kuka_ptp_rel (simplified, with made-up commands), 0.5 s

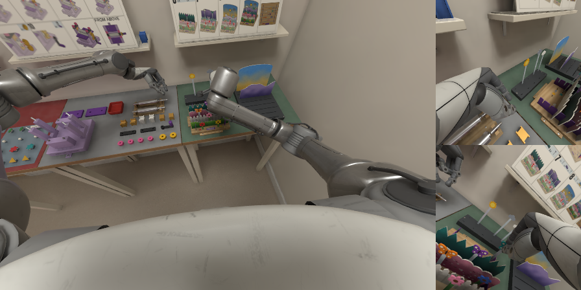R joints 42 23 -48 110 2 -90 56, 676 -59 155, 27 -7 -96, 96 8 26, 0, tips 18 46 133, 18 57 135, 7 48 67, -11 47 60. L joints 69 57 -76 84 106 -37 22, 741 195 136, -25 -47 -85, -94 34 9, 3, tips 16 -36 134, 17 -65 135, 7 -47 80, -11 -43 71. Torso joints 757. Base. Camera 123 -6 619, 50 -5 -86, -11 -99 0

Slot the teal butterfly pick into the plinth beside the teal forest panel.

R: PTP_REL {A1 -0.60, A2 0.02, A3 -0.28, A4 -0.42, A5 -0.52, A6 0.83, A7 0.16}
R: SET_thumb({thumb_x -1.0, thumb_y 0.0, thumb_z 0.1})
L: GRIP(3.7)
